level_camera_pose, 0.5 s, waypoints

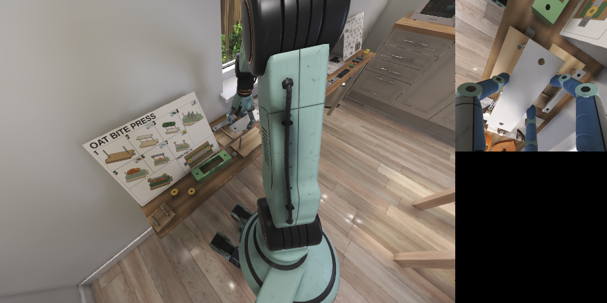R 64 492 539, 0 100 1, -68 -1 74, 71, tips 0 -48 147, 36 21 146, -36 21 146. Base. Camera 628, 0 81 59, 100 0 0
R516623385500600501432499574071t500500500i500500500m500500500 B500500500

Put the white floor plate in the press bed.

R523626378500600500432500574056t500513499i497491499m503491499
